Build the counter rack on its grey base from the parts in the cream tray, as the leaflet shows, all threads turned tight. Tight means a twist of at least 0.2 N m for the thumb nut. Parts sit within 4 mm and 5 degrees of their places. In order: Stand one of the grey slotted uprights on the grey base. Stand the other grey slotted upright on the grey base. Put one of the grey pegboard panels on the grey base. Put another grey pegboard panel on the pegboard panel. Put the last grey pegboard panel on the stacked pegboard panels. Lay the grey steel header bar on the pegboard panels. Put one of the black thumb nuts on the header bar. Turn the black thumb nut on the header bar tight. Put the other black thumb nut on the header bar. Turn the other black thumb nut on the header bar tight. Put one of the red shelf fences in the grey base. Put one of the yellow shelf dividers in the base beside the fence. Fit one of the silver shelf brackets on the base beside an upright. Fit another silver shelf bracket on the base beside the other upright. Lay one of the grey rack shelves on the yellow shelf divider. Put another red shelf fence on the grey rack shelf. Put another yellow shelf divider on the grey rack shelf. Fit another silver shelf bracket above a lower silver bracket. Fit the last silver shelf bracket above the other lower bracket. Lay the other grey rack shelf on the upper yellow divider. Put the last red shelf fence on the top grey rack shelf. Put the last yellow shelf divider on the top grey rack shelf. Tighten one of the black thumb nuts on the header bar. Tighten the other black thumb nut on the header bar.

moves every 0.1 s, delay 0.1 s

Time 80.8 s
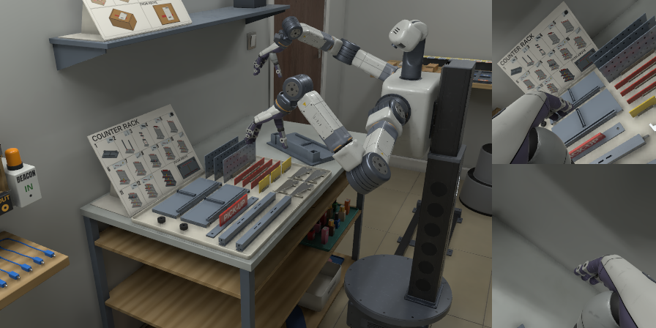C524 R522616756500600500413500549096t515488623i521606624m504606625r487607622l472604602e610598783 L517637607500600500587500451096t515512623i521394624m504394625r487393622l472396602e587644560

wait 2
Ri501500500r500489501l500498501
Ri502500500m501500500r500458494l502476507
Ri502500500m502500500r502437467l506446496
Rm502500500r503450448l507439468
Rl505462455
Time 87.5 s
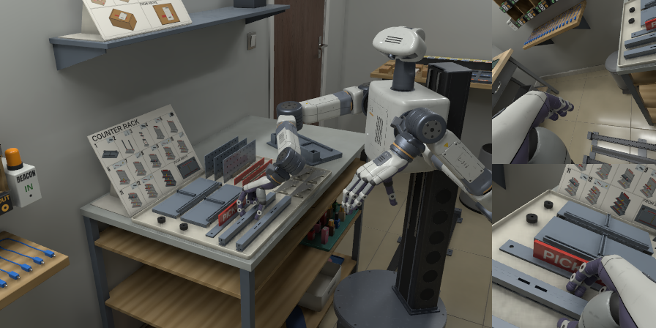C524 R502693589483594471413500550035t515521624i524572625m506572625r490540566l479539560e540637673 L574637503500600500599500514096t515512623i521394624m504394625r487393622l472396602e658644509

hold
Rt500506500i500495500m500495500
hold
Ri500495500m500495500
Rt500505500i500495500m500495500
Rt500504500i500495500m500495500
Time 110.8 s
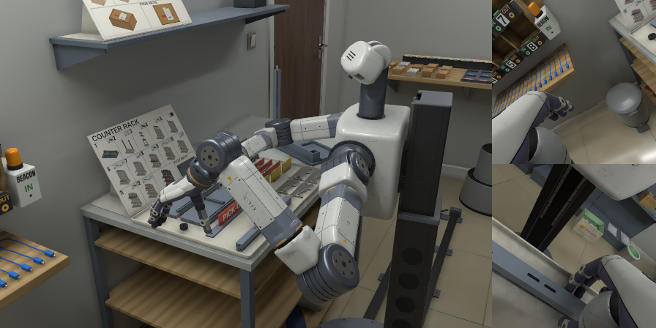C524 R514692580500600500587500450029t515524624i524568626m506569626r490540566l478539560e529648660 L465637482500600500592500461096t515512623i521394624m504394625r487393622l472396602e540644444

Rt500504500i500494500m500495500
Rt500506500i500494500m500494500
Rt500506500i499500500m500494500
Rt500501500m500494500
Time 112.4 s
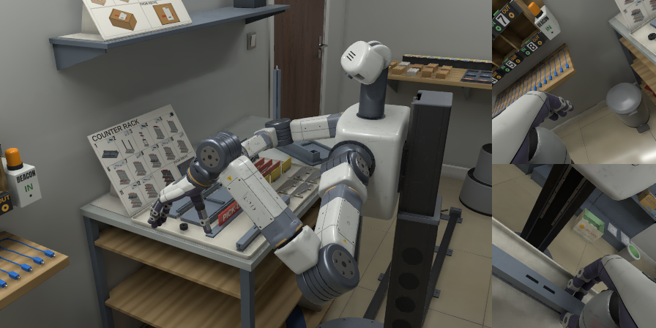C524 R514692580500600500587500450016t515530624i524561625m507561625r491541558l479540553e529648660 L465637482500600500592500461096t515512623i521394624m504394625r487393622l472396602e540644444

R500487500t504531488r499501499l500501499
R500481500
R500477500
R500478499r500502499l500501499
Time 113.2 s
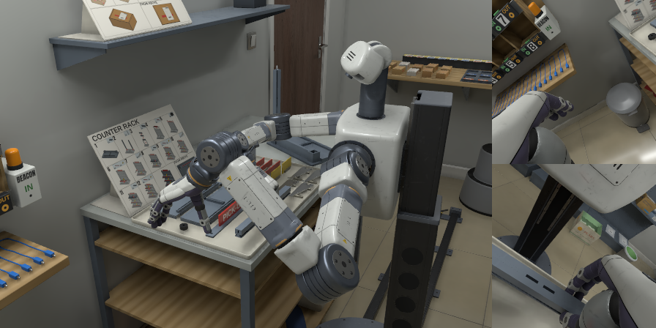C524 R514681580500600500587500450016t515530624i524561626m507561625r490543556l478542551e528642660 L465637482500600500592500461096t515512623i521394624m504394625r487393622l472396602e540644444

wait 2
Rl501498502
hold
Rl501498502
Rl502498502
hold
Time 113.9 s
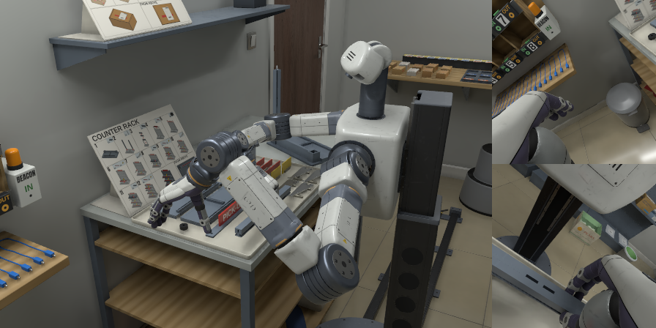C524 R514681580500600500587500450016t515530624i524561626m507561625r490543556l479539553e528642660 L465637482500600500592500461096t515512623i521394624m504394625r487393622l472396602e540644444

Rl501499502
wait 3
R501497504499501499500
R503495509498502498500
R506490519496506496500
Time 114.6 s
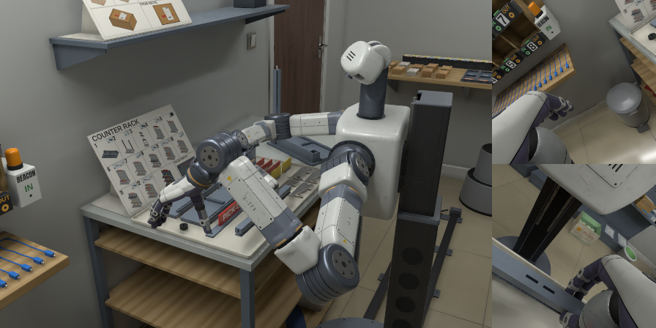C524 R515680581501600500586499450016t515530624i524561626m507561625r490543556l479538554e528642660 L465637482500600500592500461096t515512623i521394624m504394625r487393622l472396602e540644444

R509485527494508494500
R510480537492511491500
R512478541490513490500
R513476543490514489500
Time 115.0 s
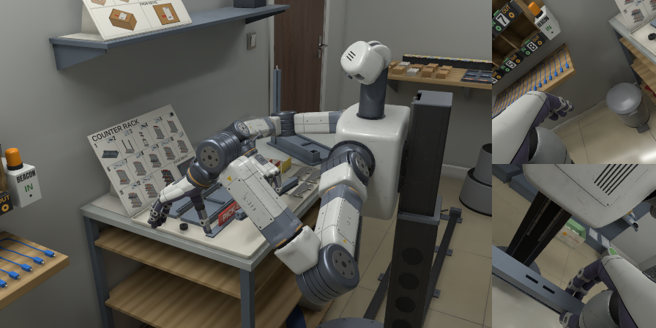C524 R518674592509599490579487440016t515530624i524561626m507561625r490543556l479538554e535644672 L465637482500600500592500461096t515512623i521394624m504394625r487393622l472396602e540644444

R513476541490514489500
R512476540490514488500
R512477538489514488500
R512477537490515488500
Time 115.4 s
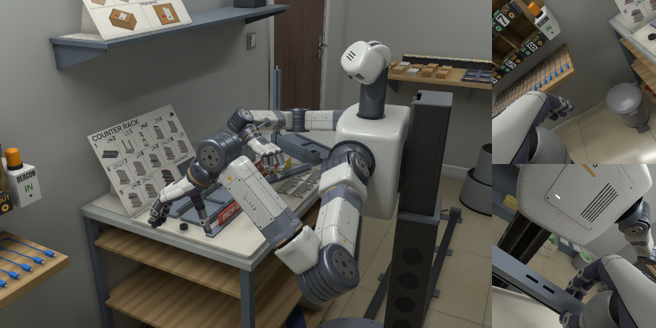C524 R524665608520594473563467430016t515530624i524561626m507561625r490543556l480538554e549646689 L465637482500600500592500461096t515512623i521394624m504394625r487393622l472396602e540644444

R512477536490514489500
R512478535490514489500
R512478533489514489500
R512479532489514489500
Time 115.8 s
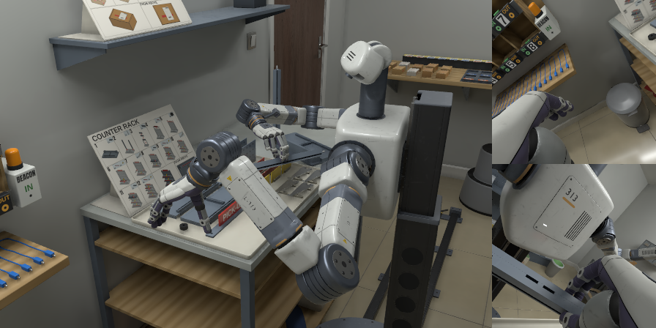C524 R529655621526586455542448425016t515530624i524561626m507561625r490543556l480538554e565647701 L465637482500600500592500461096t515512623i521394624m504394625r487393622l472396602e540644444

R511480531490514489500
R511481530490514488500
R511482529490514488500
R511483529489514489500
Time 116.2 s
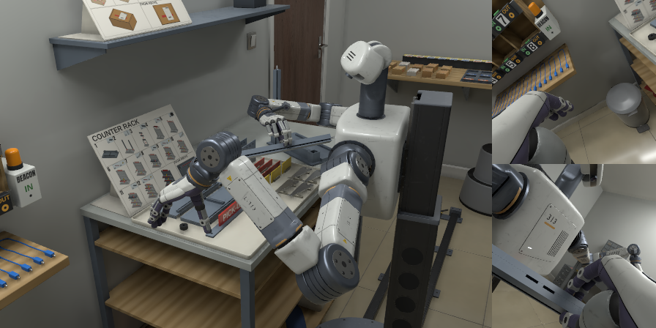C524 R534647633528574438518433428016t515530624i524560626m507561625r490543556l479538554e582647708 L465637482500600500592500461096t515512623i521394624m504394625r487393622l472396602e540644444

R511483528489514489500
R511484527489514489500
R512485526490514489500
R511486525490514488500
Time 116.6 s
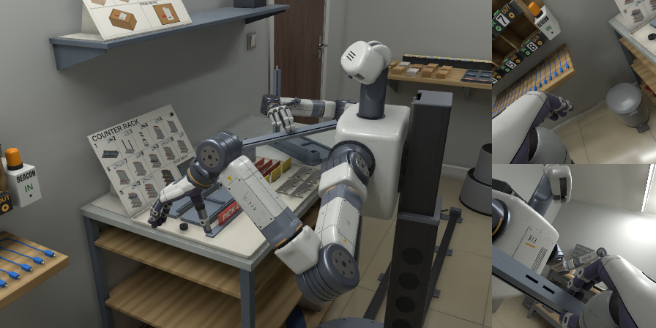C524 R538640643525559423494422438016t515530624i524560625m507561625r490543556l480538554e599645711 L465637482500600500592500461096t515512623i521394624m504394625r487393622l472396602e540644444

R511486525490514488500
R511487525489514489500
R512489524489514489500
R512490523490514489500
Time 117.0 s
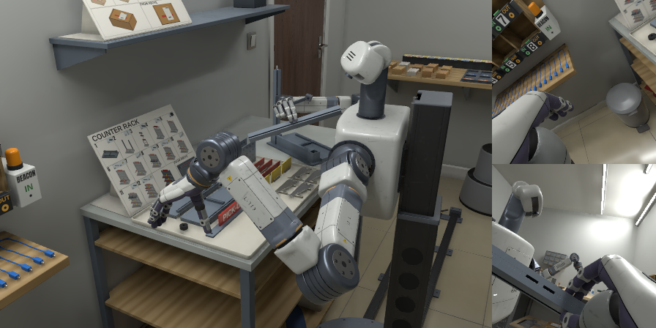C524 R542634653516544412470417453016t515530624i524560625m507561625r490543556l480538554e616639712 L465637482500600500592500461096t515512623i521394624m504394625r487393622l472396602e540644444

R512490523490514489500
R511491523490514489500
R512493522489514489500
R512494522489514489500
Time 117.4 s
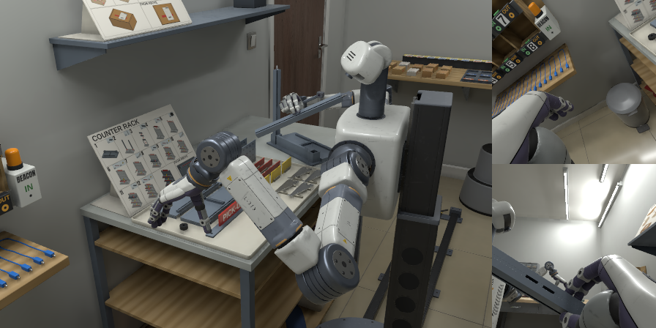C524 R547630663502528404448418475016t515529624i524560625m507561625r490543556l479538554e635628708 L465637482500600500592500461096t515512623i521394624m504394625r487393622l472396602e540644444

R512494521489514489500
R512495521490514489500
R512497521490514489500
R512498521490514489500
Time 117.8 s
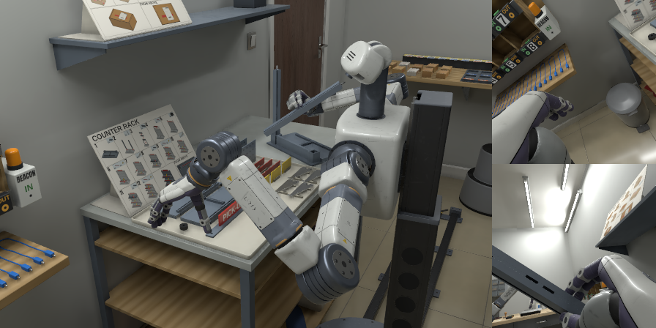C524 R550628670488516402435424496016t515529624i523560625m507561625r490543556l479538554e643619704 L465637482500600500592500461096t515512623i521394624m504394625r487393622l472396602e540644444

R512498520489514489500
R513499520489514489500
R513500520490514489500
R513502520490514488500
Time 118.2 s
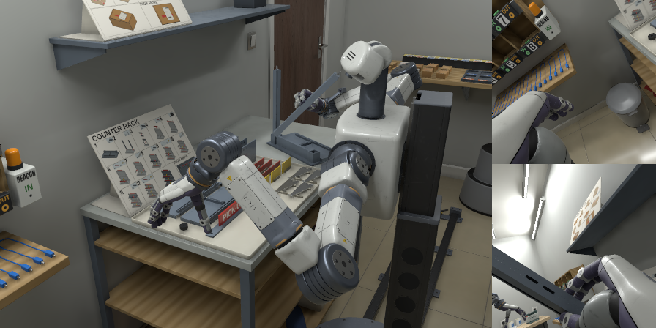C524 R554627678471505405426436520016t515530624i523560625m507561625r490543556l480538554e652609697 L465637482500600500592500461096t515512623i521394624m504394625r487393622l472396602e540644444

R512503520490514489500
R512503520490514489500
R512504520489514489500e513482481
R513505520489514489500
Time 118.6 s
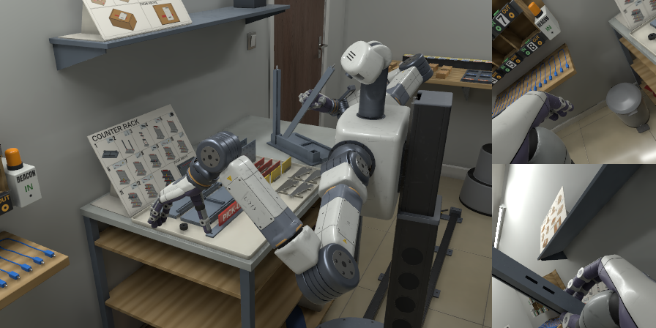C524 R559628687453498412423452543016t515530624i523560625m507561625r490543556l479538554e657599690 L465637482500600500592500461096t515512623i521394624m504394625r487393622l472396602e540644444

R513507519490514489500
R513508519490514489500
R512509520490514489500
R513510520489514489500
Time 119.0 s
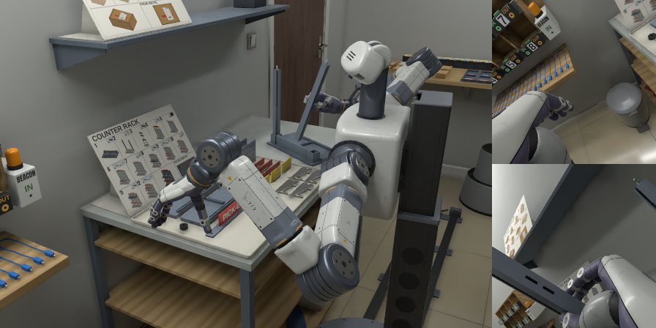C524 R563631695436494424428471563016t515530624i523560625m507561625r490543556l479538554e661592683 L465637482500600500592500461096t515512623i521394624m504394625r487393622l472396602e540644444

R513510520490514489500
R512512519490514489500
R511513517491513490500
R509514513493510492500
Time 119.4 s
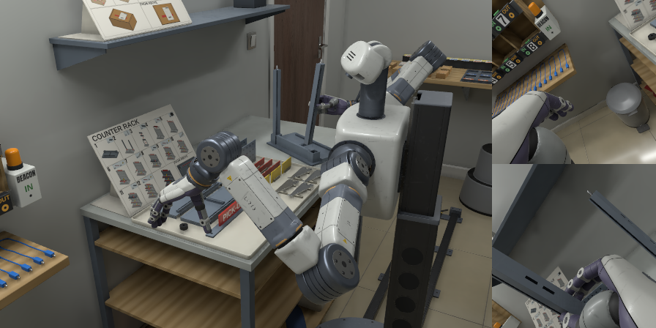C524 R567635704422495438439491579016t515530624i523560625m507561625r490543556l479538554e662586677 L465637482500600500592500461096t515512623i521394624m504394625r487393622l472396602e540644444

R506513510495507494500
R503510506497504497500
R501507503
hold
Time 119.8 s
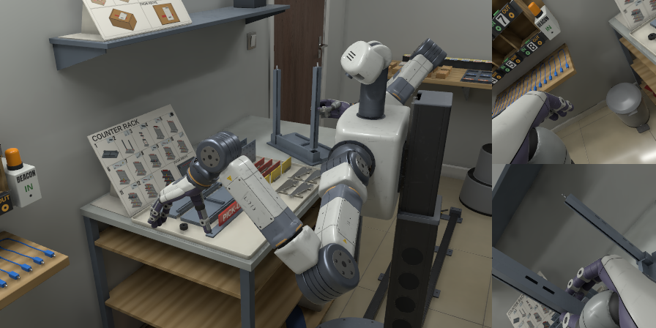C524 R570640708416497446446500584016t515530624i523560625m507561625r490543556l480538554e661584676 L465637482500600500592500461096t515512623i521394624m504394625r487393622l472396602e540644444

hold
hold
R500500499
R501501498
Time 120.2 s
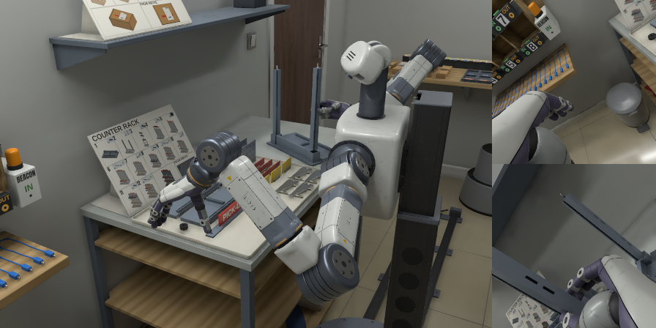C524 R569641708416497446446500584016t515530624i523560625m507561625r490543556l480538554e661584676 L465637482500600500592500461096t515512623i521394624m504394625r487393622l472396602e540644444

R502503497
R502503497
R501504498
R500505500
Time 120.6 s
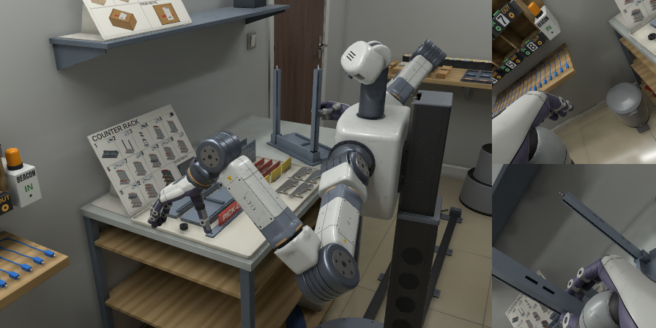C524 R570642707416497446446500584016t515530624i523560625m507561625r490543556l480538554e661585676 L465637482500600500592500461096t515512623i521394624m504394625r487393622l472396602e540644444

R500506500
R500506500
R500505500
R499504500
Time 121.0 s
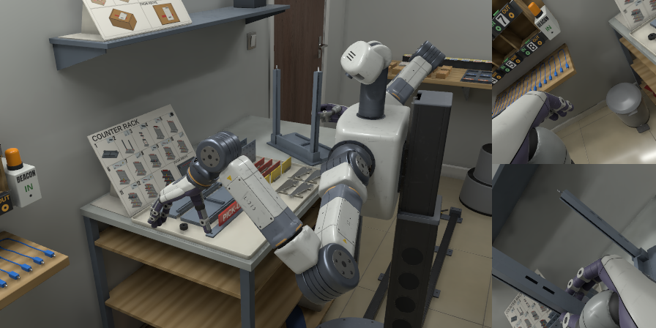C524 R570644707416497446446500584016t515530624i523560625m507561625r490543556l479538554e661586678 L465637482500600500592500461096t515512623i521394624m504394625r487393622l472396602e540644444

R499504501499500499500
R500504501
R500504501499500500500
R500503501499500500500
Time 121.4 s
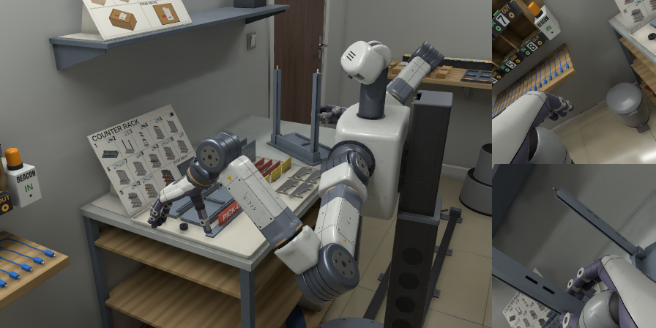C524 R570646707416497446446501584016t515530624i523560625m507561625r490543556l480538554e661587679 L465637482500600500592500461096t515512623i521394624m504394625r487393622l472396602e540644444

R500503501
R500504501499500500500
R500506500
R500506500
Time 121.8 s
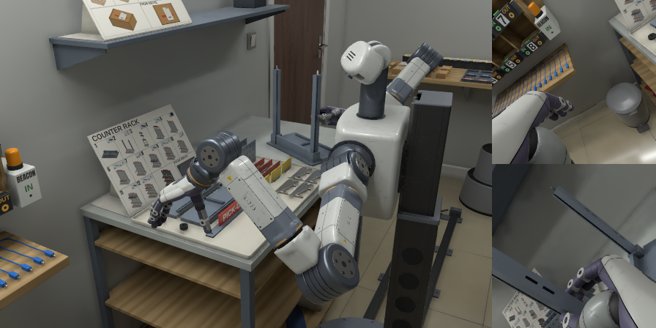C524 R570648708416496446446502584016t515530624i523560625m507561625r490543556l479538554e660588680 L465637482500600500592500461096t515512623i521394624m504394625r487393622l472396602e540644444

R500505500
R500505500
R500505500
R500506500
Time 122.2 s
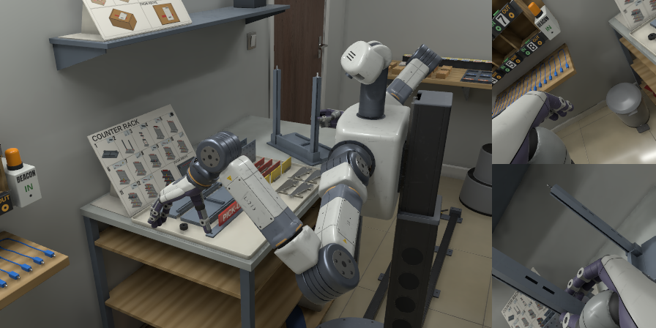C524 R570650708416496446446502584016t515530624i523560625m507561625r490543556l480538554e660590682 L465637482500600500592500461096t515512623i521394624m504394625r487393622l472396602e540644444

R500506500
R500506500
R500505499
R500505499
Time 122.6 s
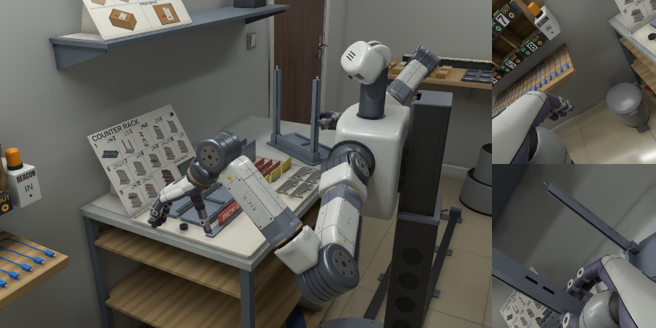C524 R570653708416496446446502584016t515530624i523560625m507561625r490543556l479538554e660591683 L465637482500600500592500461096t515512623i521394624m504394625r487393622l472396602e540644444

R500505500
hold
hold
hold
R500502500t502516495i499492497m499493497l499500500
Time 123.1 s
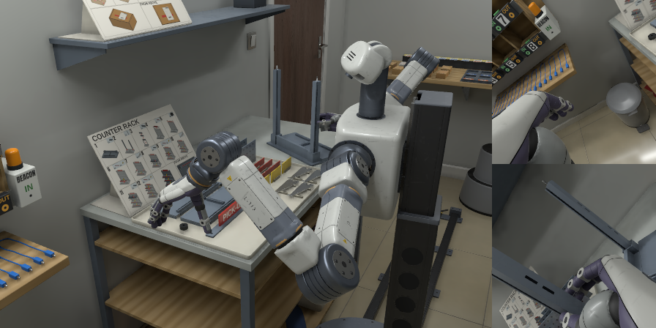C524 R570654708416496446446502584016t515529624i524561626m507561625r490543556l479538554e659593684 L465637482500600500592500461096t515512623i521394624m504394625r487393622l472396602e540644444

Rt499500500i500499500m500499500l500500501
Rt500498500i500502500m500502500l501500500
Rt500496500i499504500m500504500l501500500
Rt500492499i500510499m500510499r500499502l500500501
Ri500510500r500500504l500501503
Rt500497500i500506500m500505500r500499504l500500503
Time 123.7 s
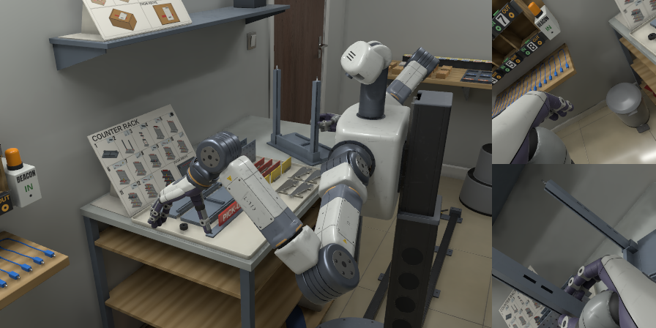C524 R570655708416496446446502584026t515524624i523566625m507566625r490543556l479538555e659593684 L465637482500600500592500461096t515512623i521394624m504394625r487393622l472396602e540644444

Rr500497504
Rt500502500r500497504l500500502
Rr500498504
Rt500501500r500500502
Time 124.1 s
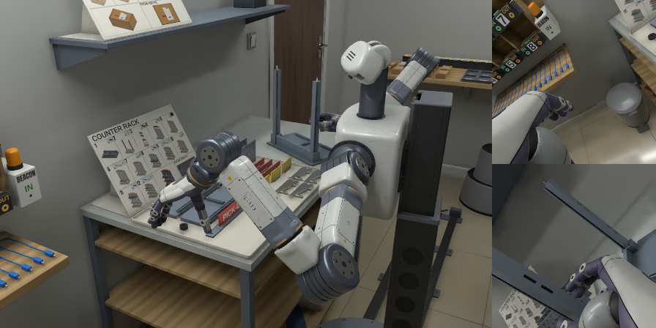C524 R570654708416496446446502584035t515521624i523572625m507571625r490540562l479538558e659593684 L465637482500600500592500461096t515512623i521394624m504394625r487393622l472396602e540644444

Rr500500502l500501501
hold
Rr500500502
R503500502
R507500504
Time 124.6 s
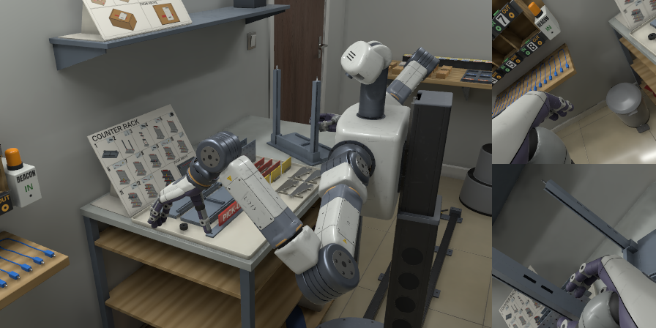C524 R570654708416496446446502584034t515522624i523572625m507571625r490540566l478539560e659593684 L465637482500600500592500461096t515512623i521394624m504394625r487393622l472396602e540644444

R512501508
R516502510
R518502512
R518502512
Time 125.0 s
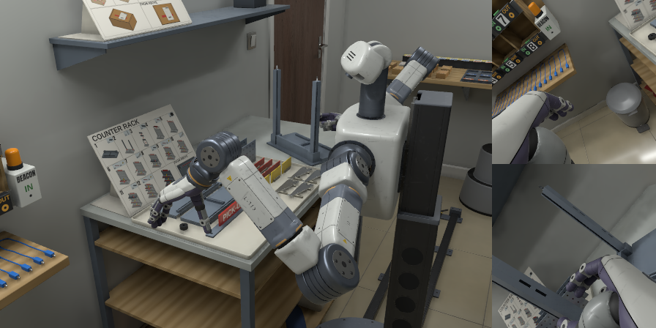C524 R575655711416496446446502584034t515522624i523572625m507571625r490540566l478539560e659592684 L465637482500600500592500461096t515512623i521394624m504394625r487393622l472396602e540644444

R515501510
R510501507
R505501503
hold
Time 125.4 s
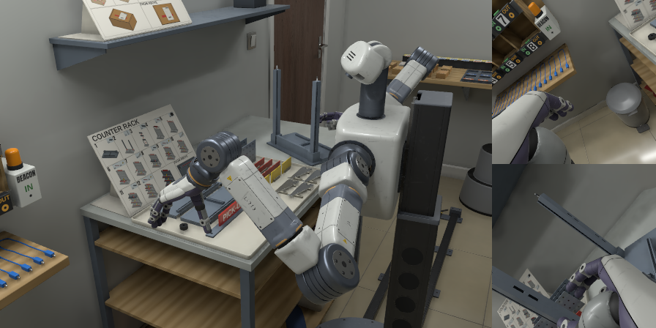C524 R580655714416496446446502584034t515522624i523572625m507571625r490540566l478539560e659592684 L465637482500600500592500461096t515512623i521394624m504394625r487393622l472396602e540644444

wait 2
R500498500 L500498500
R500493500e503495499 L500494500e500493500
R500486500e502487499 L500486500e500486500
R500479500e501480499 L500479500e500479500
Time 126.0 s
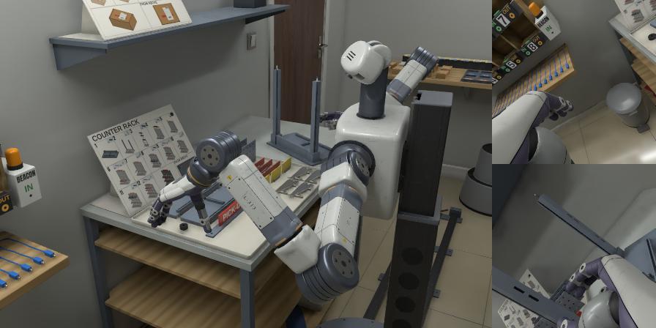C524 R580655714416496446446502584034t515522624i523572625m507571625r490540566l478539560e659591684 L465636482500600500592500461096t515512623i521394624m504394625r487393622l472396602e540643444

R500474500e500475498 L500474500e498476500
R500472500e501474497 L500472500e498474500
R500474500e501475499 L500474500e499476500
R500476500e500476500 L500476500e500476500
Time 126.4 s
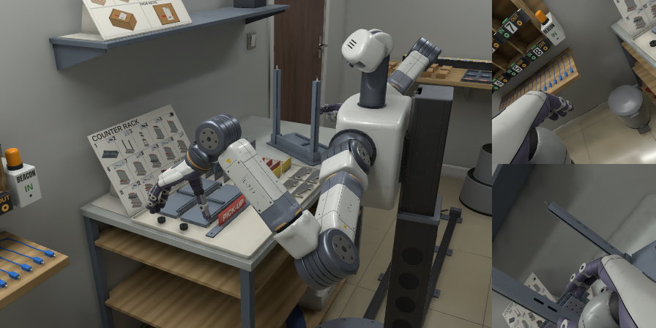C524 R580645714416496446446502584034t515522624i523572625m507571625r490540566l478539560e660582683 L465626482500600500592500461096t515512623i521394624m504394625r487393622l472396602e539634444

R500477500e500477500 L500477500e500477500
R500478500e500477500 L500477500e500477500
R500478500e500478501 L500478500e500478500
R500477500e500477500 L500477500e500477500
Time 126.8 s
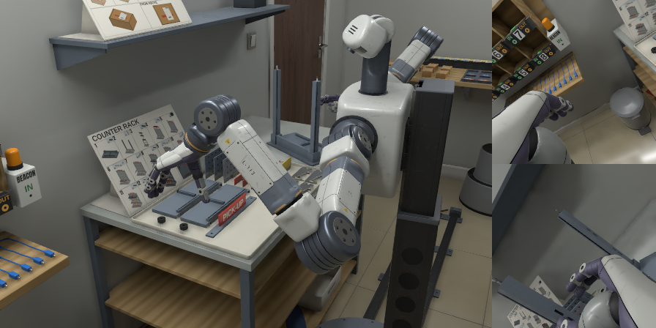C524 R580635714416496446446502584034t515522624i523572625m507571625r490540566l478539560e660573683 L465617482500600500592500461096t515512623i521394624m504394625r487393622l472396602e539625444

R500478500e500478501 L500478500e501478500
R500477500e500477500 L500477500e500477500
R500478500e500477501 L500478500e501477500
R500482500e499480503 L500482500e503479500
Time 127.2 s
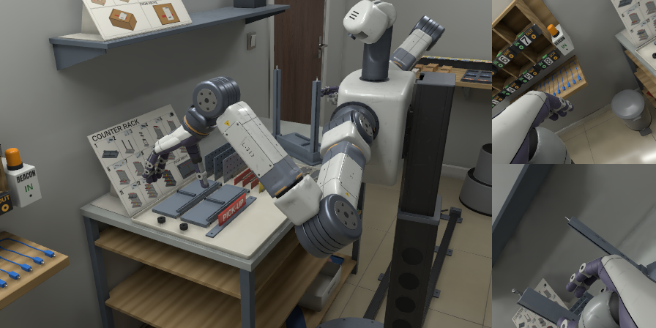C524 R580626714416496446446502584034t515522624i523572625m507571625r490540566l478539560e660564683 L465608482500600500592500461096t515512623i521394624m504394625r487393622l472396602e539615444

R500489500e499487504 L500489500e503486500
hold
hold
hold
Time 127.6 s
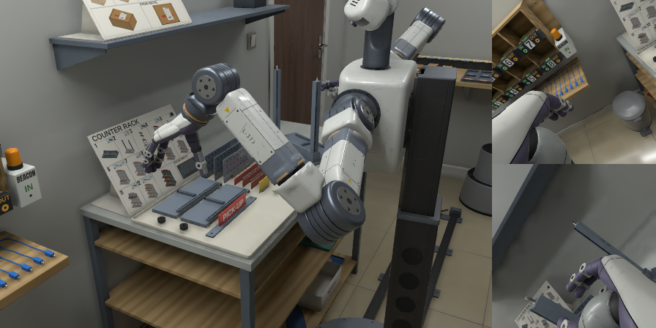C524 R580622714416496446446502584034t515522624i523572625m507571625r490540566l478539560e660559684 L465603482500600500592500461096t515512623i521394624m504394625r487393622l472396602e540610444

hold
hold
B500499500
B499493503
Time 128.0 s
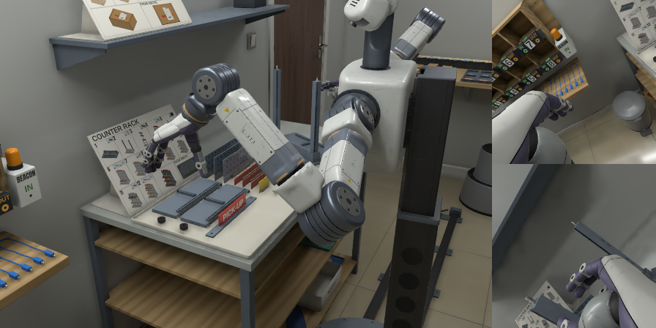C524 R580621714416496446446502584034t515522624i523572625m507571625r490540566l478539560e660558684 L465603482500600500592500461096t515512623i521394624m504394625r487393622l472396602e540610444

B498483509
B496470517
B494457523
B493447528
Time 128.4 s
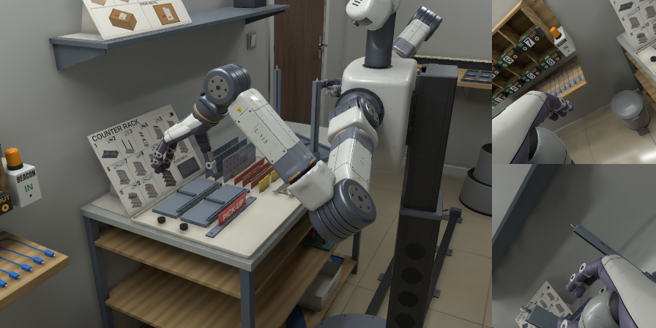C524 R579621720418496443443502582034t515522624i523572625m507571625r490540566l478539560e660558691 L472603484500600500594500465096t515512623i521394624m504394625r487393622l472396602e546610448

B490441531
B488438533
B487438534
B486442533
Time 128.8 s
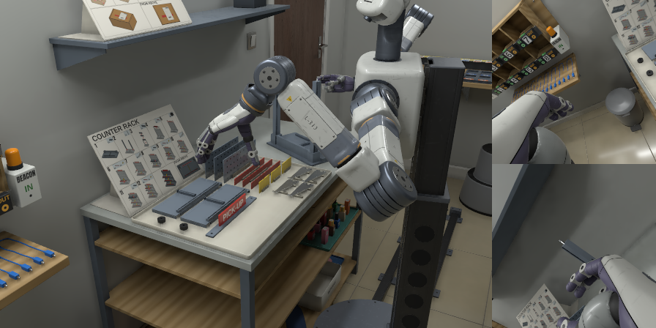C524 R579621741424496435435502576034t515522624i523572625m507571625r490540566l478539560e662558718 L494602496500600500596500473096t515512623i521394624m504394625r487393622l472396602e570610465

B486447530
B487455525
B489465519
B492478513
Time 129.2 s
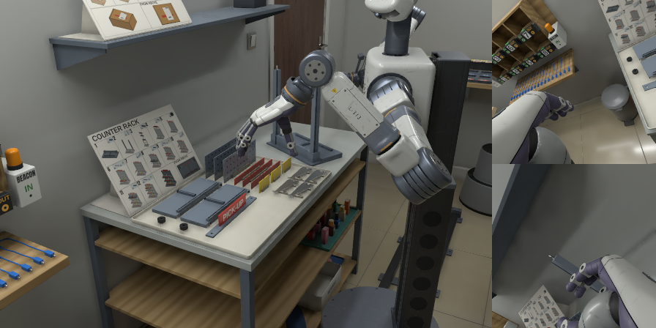C524 R579622757429496429429502571034t515522624i523572625m507571625r490540566l478539560e662558742 L515602506500600500598500482096t515512623i521394624m504394625r487393622l472396602e594610482

B496491506
hold
hold
hold
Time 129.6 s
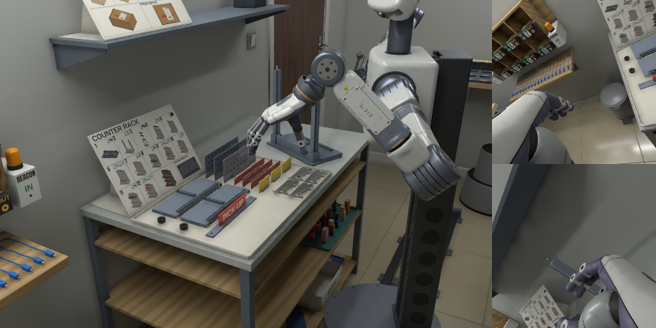C524 R578621759431496428428502569034t515522624i523572625m507571625r490540566l478539560e663558748 L518603506500600500599500483096t515512623i521394624m504394625r487393622l472396602e600610487

L501499502
hold
hold
hold
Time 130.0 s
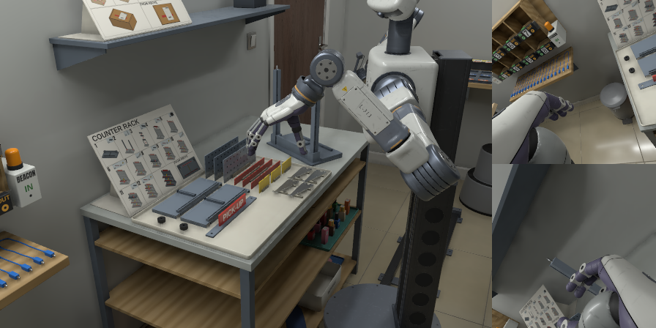C524 R579621759431496428428502569034t515522624i523572625m507571625r490540566l478539560e663558748 L519602507500600500599500483096t515512623i521394624m504394625r487393622l472396602e600610487

hold
hold
hold
R496500498502499499500t500504500i500495500m500495500
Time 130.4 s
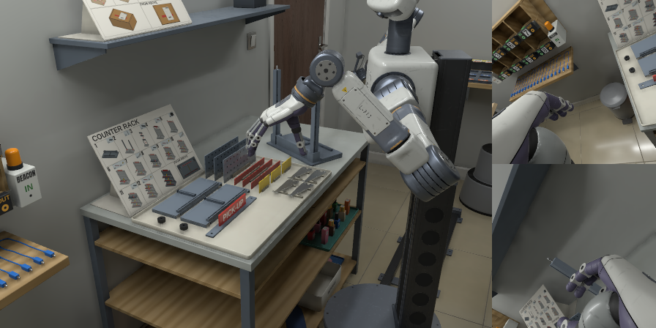C524 R578621759431496428428502569034t515522624i523572625m507571625r490540566l478539560e663558748 L519603507500600500599500483096t515512623i521394624m504394625r487393622l472396602e600610487

R489499494504499498500
R478498487507497496500t500504500i500495500m500495500
R468498481510496494500t500504500i500495500m500495500
R459498474514495492500t500504500i500495500m500495500
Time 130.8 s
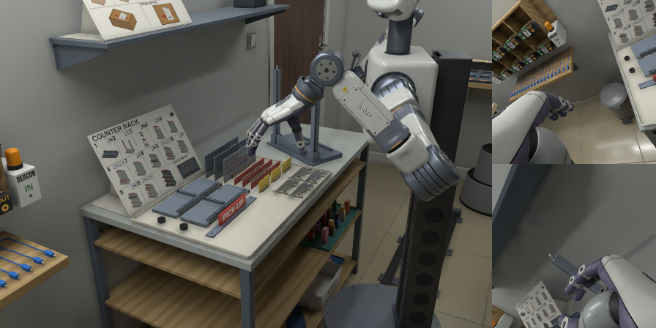C524 R573621756433503426426500567024t515527624i523566625m507566625r490540566l478539560e662558748 L519603507500600500599500483096t515512623i521394624m504394625r487393622l472396602e600610487

R454499470516495491500t500504500
R453500467517495491500t500502500
R453501465516495491500t500510497i499494498m499495498r500501498l501500498
R454503464516495491500t500503499i500498499m500498499r500501500l501500500
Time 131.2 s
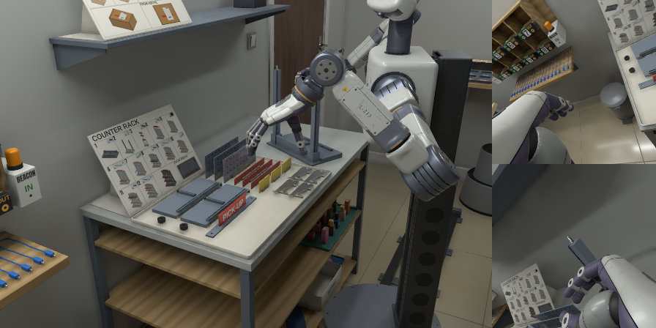C524 R555622744440527425421496561016t516531624i523562625m506561625r490540566l478539560e659556748 L519603507500600500599500483096t515512623i521394624m504394625r487393622l472396602e600610487

R455505463516496490500t500508498i500496499m500496499r500501498l500500498
R456507462517496490500t500498501i501502501m500501501r500500501l500500501
R457508461516497491500t500503500i500499500m500499500r500500499l500500499
R458511461516497491500t499495502i500503501m500504501r500500502l500500501e479566528
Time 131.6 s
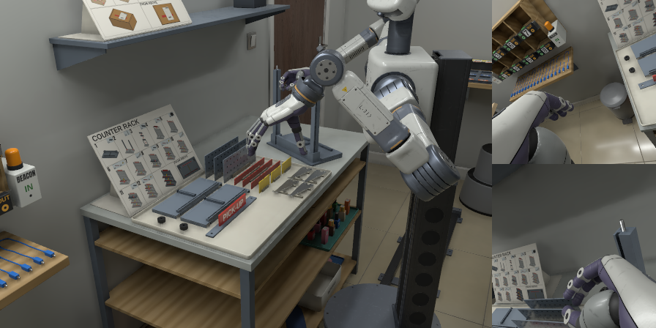C524 R538625729449550430417493555007t516536623i524559625m506559624r490541565l479539559e654562754 L519603507500600500599500483096t515512623i521394624m504394625r487393622l472396602e600610487

R458512461516497491500r500500501
R458514463516498491500
R457516464515499491500t500498500
R457520465515499491500
